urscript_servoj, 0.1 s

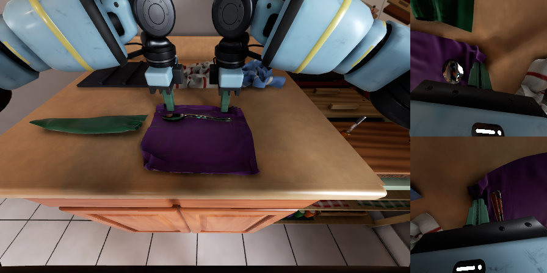R joints 137 16 -84 81 98 -100 -23, 565 -55 917, 3 0 -100, -100 2 -3, 2. L joints 139 22 -88 84 99 -99 -30, 571 102 916, 3 3 -100, 100 -4 3, 2. Torso joints 261. Base. Head 0 49. Camera 236 0 1158, 66 0 -75, 0 -100 0
servoj([2.3956, 0.2878, -1.4698, 1.4180, 1.7040, -1.7437, -0.4005]) # right
rq_move(250) # right
servoj([2.4328, 0.3902, -1.5324, 1.4600, 1.7359, -1.7305, -0.5264]) # left
rq_move(250) # left
set_torso([0.261])
set_base([0.000, 0.000, 0.0000])
set_head([0.0006, 0.8485])

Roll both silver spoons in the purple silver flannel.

servoj([2.4205, 0.3171, -1.4628, 1.5135, 1.6595, -1.7195, -0.3505]) # right
rq_move(247) # right
servoj([2.4563, 0.4252, -1.5253, 1.5669, 1.6822, -1.6953, -0.4693]) # left
rq_move(245) # left
set_head([0.0027, 0.8480])
